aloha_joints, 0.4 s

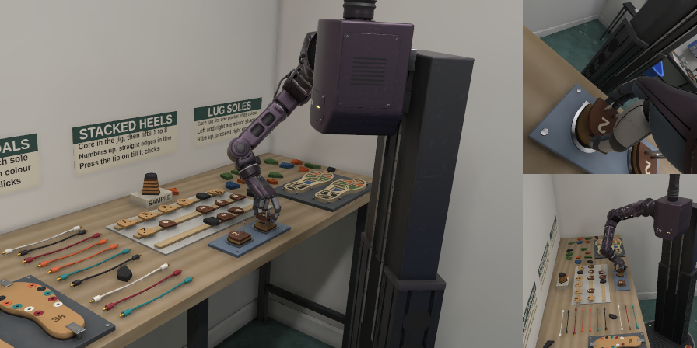R joints -12 70 -36 102 91 -69 -126, 169 -311 53, 0 1 -100, -72 69 0, 49, tips 13 7 105, 20 68 105, 5 68 105, -8 37 47, -18 35 43. Torso joints 870. Base. Camera 363 1028 601, -12 -95 -30, -99 11 5
[-0.204, 1.214, -0.624, 1.779, 1.587, -1.205, -2.201, 0.60, 0.013, 0.007, 0.105, 0.020, 0.068, 0.105, 0.005, 0.068, 0.105, -0.008, 0.037, 0.047, -0.018, 0.035, 0.043, 0.870, 0.000, 0.000, 0.000]

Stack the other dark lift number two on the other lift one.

[-0.193, 1.182, -0.635, 1.741, 1.569, -1.209, -2.217, 0.42, 0.013, 0.020, 0.104, 0.020, 0.062, 0.105, 0.005, 0.062, 0.104, -0.008, 0.037, 0.046, -0.018, 0.035, 0.043, 0.870, 0.000, 0.000, 0.000]
